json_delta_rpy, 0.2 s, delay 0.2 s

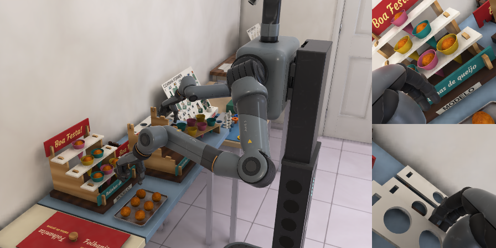R 583 -215 75, 0 1 -100, 100 4 0, 52, tips 17 13 124, 27 81 125, 6 81 124, -13 42 57. L 410 378 112, -1 0 -100, -100 -3 1, 46, tips 16 -15 124, 26 -78 125, 6 -78 124, -13 -40 67. Base. Camera -256 1287 837, 40 -81 -42, -90 -44 -1

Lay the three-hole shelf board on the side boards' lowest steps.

{"right": {"position": {"x": -14.8, "y": 6.1, "z": 43.3}, "grip": 0.39}}
